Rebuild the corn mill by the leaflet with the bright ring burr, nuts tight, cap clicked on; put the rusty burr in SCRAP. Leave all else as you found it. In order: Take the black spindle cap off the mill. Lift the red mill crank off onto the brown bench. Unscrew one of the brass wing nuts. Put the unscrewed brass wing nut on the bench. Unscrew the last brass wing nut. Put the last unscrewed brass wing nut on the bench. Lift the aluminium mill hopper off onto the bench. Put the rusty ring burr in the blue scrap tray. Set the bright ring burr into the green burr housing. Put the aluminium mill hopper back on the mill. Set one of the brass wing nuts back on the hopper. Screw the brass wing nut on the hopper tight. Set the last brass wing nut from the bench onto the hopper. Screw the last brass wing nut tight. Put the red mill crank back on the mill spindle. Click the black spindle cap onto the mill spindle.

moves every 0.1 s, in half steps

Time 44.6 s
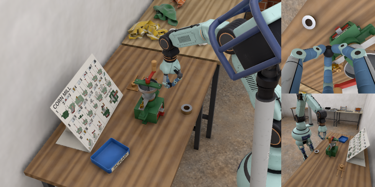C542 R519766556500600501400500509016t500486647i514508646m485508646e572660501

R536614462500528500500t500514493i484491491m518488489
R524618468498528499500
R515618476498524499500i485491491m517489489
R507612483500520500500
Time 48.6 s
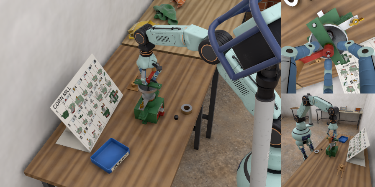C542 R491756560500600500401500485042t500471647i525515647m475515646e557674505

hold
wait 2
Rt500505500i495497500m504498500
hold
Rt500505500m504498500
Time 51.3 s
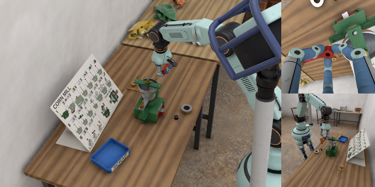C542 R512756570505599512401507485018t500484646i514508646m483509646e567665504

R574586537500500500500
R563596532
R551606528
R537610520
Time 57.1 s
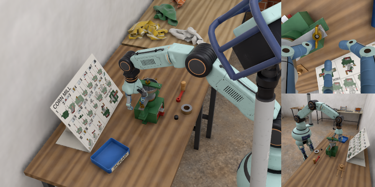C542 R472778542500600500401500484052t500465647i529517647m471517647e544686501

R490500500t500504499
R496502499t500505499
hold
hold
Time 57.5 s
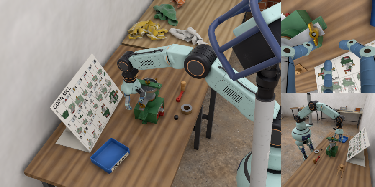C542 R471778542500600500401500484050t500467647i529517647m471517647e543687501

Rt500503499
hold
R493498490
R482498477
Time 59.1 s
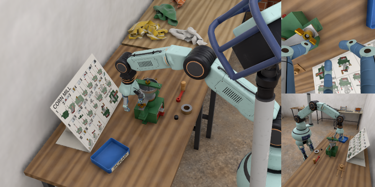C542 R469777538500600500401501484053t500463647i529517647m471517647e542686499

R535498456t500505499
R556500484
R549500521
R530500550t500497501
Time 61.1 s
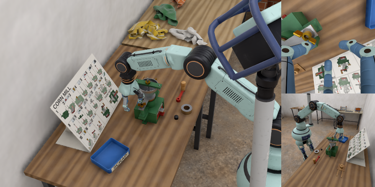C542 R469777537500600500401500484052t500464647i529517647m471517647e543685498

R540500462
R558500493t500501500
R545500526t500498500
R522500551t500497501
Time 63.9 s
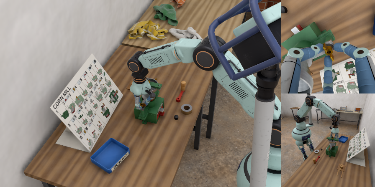C542 R482776538500600500401500484023t500483647i518511647m483510647e550676498

Rt500506500i495497500m505497500
Rt500506500i495497500m505497500
Rt500500499i495497499m506497499
Ri500499499m506497499
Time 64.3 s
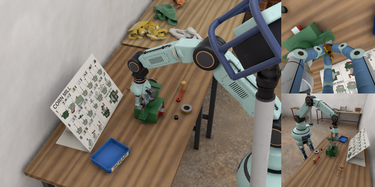C542 R482776538500600500401500484014t500487648i514509648m487507648e551676498

Rt500506497i494496497m506497497
Rt500512495i488494494m511494493
Rt500513495i486493493m512494492
R501492498
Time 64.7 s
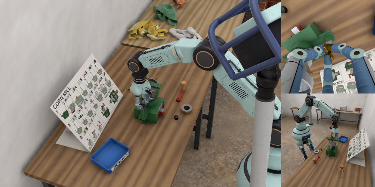C542 R482776538500600500401500484012t500488646i513508647m488506647e550676498

R498478499i487492493m513493492
R495470496500502500500
R493472492500506500500m514492492
R477490483500522500500t500511495i486492492
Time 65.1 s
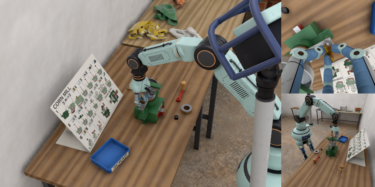C542 R482771538500600500401500486011t500489646i513508647m488507647e551674497

R457516471500544500500m515492492
R438542469500568500500i485491492
R431556476502590501500t500513494i484490491m517490490
R433566490502602501500t500513493i483490490m518490489
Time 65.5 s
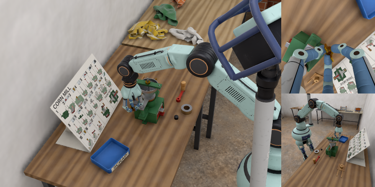C542 R470779532501600500406501534011t500489647i513508647m488507647e543683496

R438570499500604503500
R448578506500602503500
R456586512500600503500
R469584512500584503500
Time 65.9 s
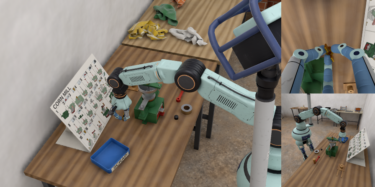C542 R458795533501600500456500590011t500489646i513508647m488507647e533703498

R483572510502560501500
R494554505502534501500
R499538502500514503500
R499528502
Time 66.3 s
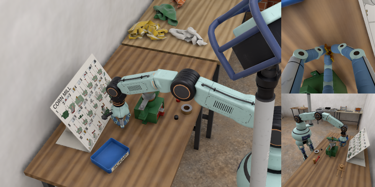C542 R456808534500600500484500599011t500489646i513508647m488507647e530714499

R499526502
R500518500
R500508500
hold
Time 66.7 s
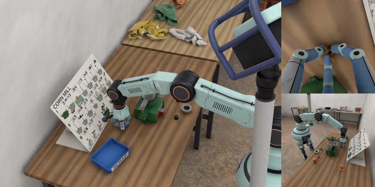C542 R456812534500600500484500599011t500489646i513508647m488507647e530716500

hold
R500500500t500508496i488494494m512493493
Rt500502499i497498499m503498499
R500498500t500498500i501501500m499501500
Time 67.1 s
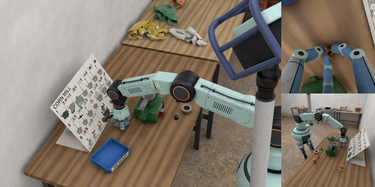C542 R456811534500600500484500599012t500488647i514509647m487507647e530716500

R500494500t500497500i503502500m497502500
R500476500t500492499i505503499m495503499
R500452500t500479499i517509499m483510499
R502420501t500481500i515508500m485509500
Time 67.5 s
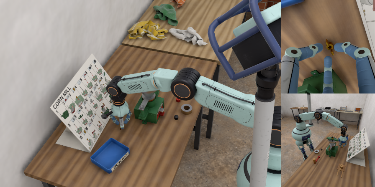C542 R456804534500600500484500599036t500474646i523514646m478513647e530712499

R503398502t500488500i509505500m489506500
R506384509m497502500
R508382516
R511384526
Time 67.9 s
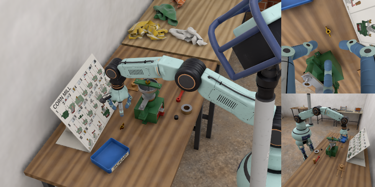C542 R457779536499600500484500599050t500467646i529517647m471516647e534701499

R515388533501504498500
R524396545501518498500
R533404557498532499500
R546418569498550499500
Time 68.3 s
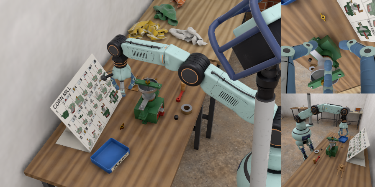C542 R463757547500600500501500600050t500467646i529517647m471516647e538697502

R556438576500566500500
R567456584500578500500
R577478584500582500500
R584498582501586498500
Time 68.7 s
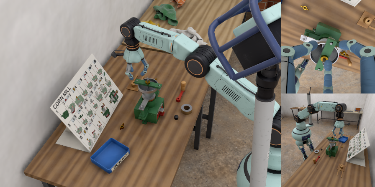C542 R478749565500600500556500583050t500467646i529517647m471516647e545694510

R589516575501588498500
R590536566500584500500
R588550555502576501500
R572564541503562500500
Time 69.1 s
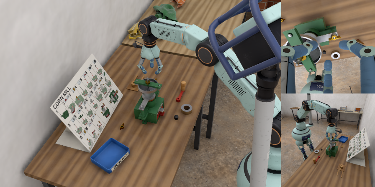C542 R497758579500600500593500536050t500467646i529517647m471516647e556685516

R553570526501550498500
R529558514500532500500
R514540505500518500500
R503520500
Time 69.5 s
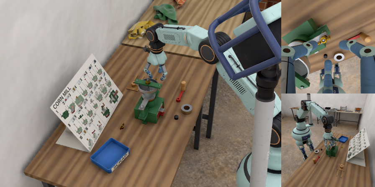C542 R503768581500600500599500516050t500467646i529517647m471516647e559684518

hold
hold
hold
R498518499
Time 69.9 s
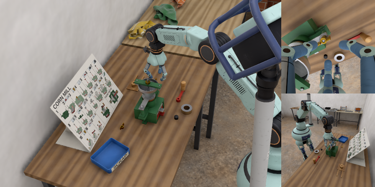C542 R503769581500600500599500516050t500467646i529517647m471516647e559684518

R498536499
R498544499
R500536500
R506524492
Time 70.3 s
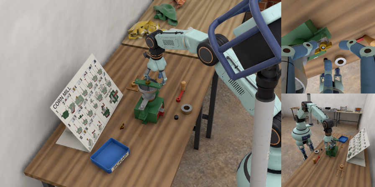C542 R503777581500600500599500516050t500467646i529517647m471516647e558687519

R513510485
R519500484
R521498488
R519500491
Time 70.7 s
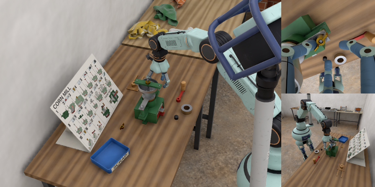C542 R506778578500600500599500516052t500465647i529517647m471516647e560683517

R519500494
R518500496t500503500
R517500497
Rt500504500
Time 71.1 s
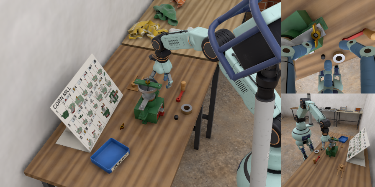C542 R510778577500600500599500516052t500465647i529517647m471516647e562680516

Rt500504499
R502500501t500504499
Rt500504499
hold
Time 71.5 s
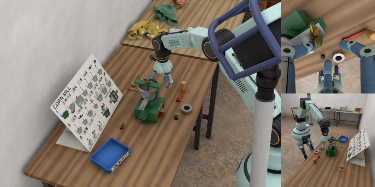C542 R510778577500600500599500516051t500466647i529517647m471516647e562680516

Rt500504499
R509498512
R518498523
R510498540
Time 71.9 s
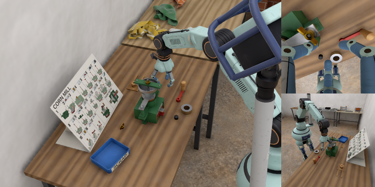C542 R512778581500600500599500516050t500468647i529517647m471516647e563680517

R492498551
R468498541
R448500516t500499500
R451502482t500496501
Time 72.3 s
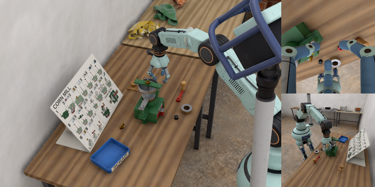C542 R505777587500600500599500516046t500473645i529517647m471516647e559690522

R468502452t500494501
R500500446t500493502
R534500453t500495501
R549498484500500500500
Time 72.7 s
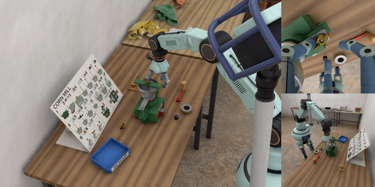C542 R506777578500600500599500516052t500464647i529517647m471516647e560682517

R551498518
R527500545
R496498556t500505499
R465498544
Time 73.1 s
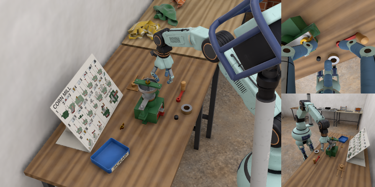C542 R511777586500600500599500516049t500468646i529517647m472516647e562684520

R444502516t500501500
R448502479
R470502450t500497501
R505498446t500496501
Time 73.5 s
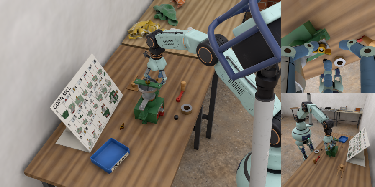C542 R503777581500600500599500516049t500468646i529517647m472516647e558688520

R536498457
R552498491
R549500524t500501500
R523500547t500503500
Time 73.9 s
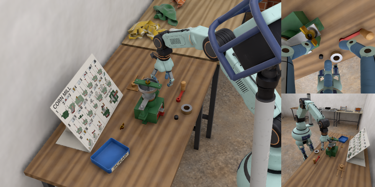C542 R512777581500600500599500516053t500463647i529517647m472516647e563680517

R491500556
R463500540t500503499
R443500513
R451500476
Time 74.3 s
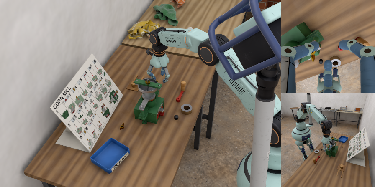C542 R505777586500600500599500516048t500470646i529517647m472516647e559689522

R471500449
R508500446t500496501
R540500460
R552498494
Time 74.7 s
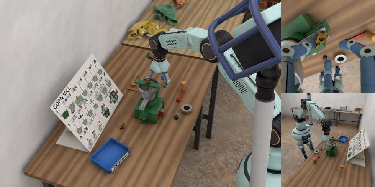C542 R508776577500600500599500515052t500464647i529517647m472516647e560681516

R549498528
R520500550
R487500555t500504499
R460498538t500504500
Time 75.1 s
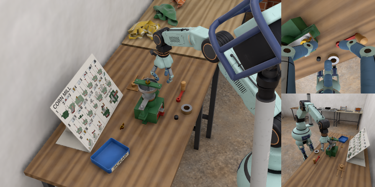C542 R510776586500600500599500516049t500469646i529517647m472516647e562685521

R442500507
R453502473t500498501
R476502448t500496501
R507498450t500495501
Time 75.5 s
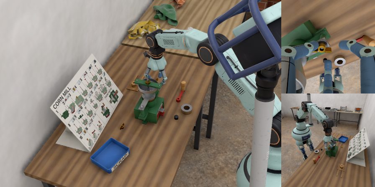C542 R503776580500600500599500515050t500468647i529517647m472516647e558687519

R529498464
R535500486
R529500501t500501499
R518500506
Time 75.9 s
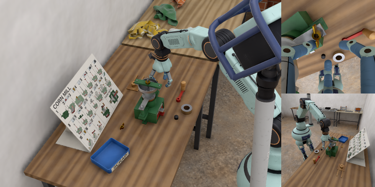C542 R509776578500600500599500516051t500466647i529517647m472516647e562680516

R510500507t500501499
R492500501t500501500
R471500496
R450500503
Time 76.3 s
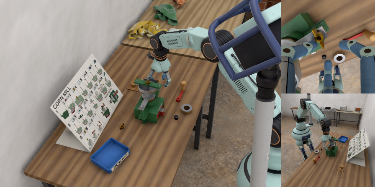C542 R506776578500600500599500515050t500467647i529517647m472516647e561681517

R441502519
R457504521
R483502510
hold
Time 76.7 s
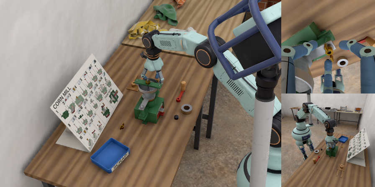C542 R499777581500600500599500516050t500467647i529517647m472516647e556690519

hold
Rt500502500i498499500m502499500
Rt500505500i496497500m504497500
Rt500505500
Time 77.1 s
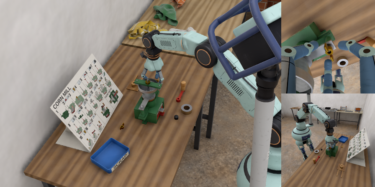C542 R499776581500600500599500516044t500470647i526515647m474515647e556690519

Rt500505500i496497500m504498500
Rt500505500i496498500m505498500
Rt500505500i496498500m505498500
Rt500505500i496498500m504497500
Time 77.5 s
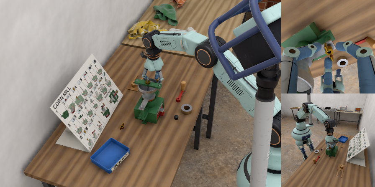C542 R499776581500600500599500516033t500476647i522513647m479512647e556690519

Rt500505500i496498500m504497500
Rt500505500i496497500m504497500
Rt500505500i496497500m505498500
Rt500505500i496497500m505498500
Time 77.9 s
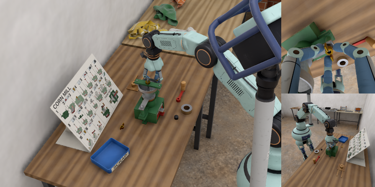C542 R499776581500600500599500516022t500482647i518510647m483510647e556690519

Rt500505500i496498500m505498500
Rt500505500i495498500m505497500
Rt500505500i495498500m505497500
Rt500501500i499500500m505497500
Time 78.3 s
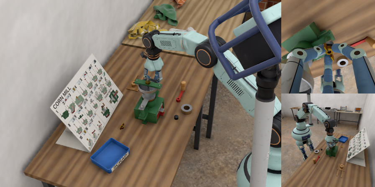C542 R499776581500600500599500516014t500487647i515508648m487507648e556689519

Rt500503498i495497497m505497497
Rt500508495i489494493m511494493
Rt500511494i485491492m514492491
Rt500509496i488493494m512494493
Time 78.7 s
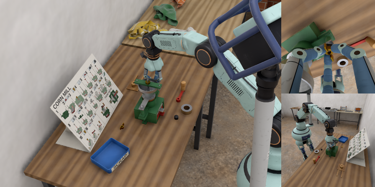C542 R499777581500600500599500516011t500488646i514507646m488506647e556690519

R500490500
R500476500t500509496i488494494m513494493
R502470504i487494493
R506472512m513493492
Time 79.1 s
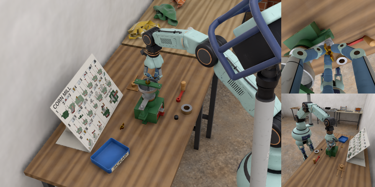C542 R499772581500600500599500516011t500488646i514507646m488507647e557688519

R519496531i486493493m514493492
R532526554t500510495
R542556568
R546576576i486493492m515492491
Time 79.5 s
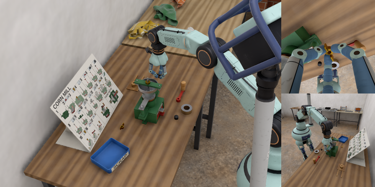C542 R506779593500600500599500516011t500488646i514507646m488507647e558695525

R542594571i485492492
R536604559t500511494i484492491m516492490
R523598539t500512494m517491490
R512586524
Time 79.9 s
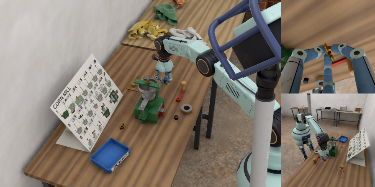C542 R513800604500600500599500516011t500488646i514507646m488507646e560713534

R503564510i483492491
R500544503
R500532500
R500530500
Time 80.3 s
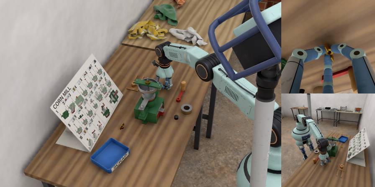C542 R514809605500600500599500516011t500489646i513508646m488507647e560721535

R500518500
R500508500
hold
hold
Rt500507496i489494494m512494493
